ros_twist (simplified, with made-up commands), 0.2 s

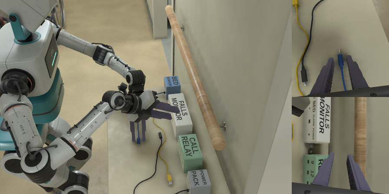R 600 -249 204, 77 29 -56, 61 -10 79, 32. L 467 -187 17, -2 -46 -89, -100 4 0, 32. Base. Camera 487 -1132 1026, 2 77 -64, 100 -6 -4

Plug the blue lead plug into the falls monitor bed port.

right_twist: {linear: {x: 0.000, y: 0.000, z: 0.000}, angular: {x: 0.00, y: 0.00, z: 0.00}}
right_gripper: {position: 0.032}
left_twist: {linear: {x: 0.000, y: 0.000, z: 0.000}, angular: {x: 0.00, y: 0.00, z: 0.00}}
left_gripper: {position: 0.000}
cmd_vel: {linear: {x: 0.000, y: 0.000}, angular: {z: 0.00}}
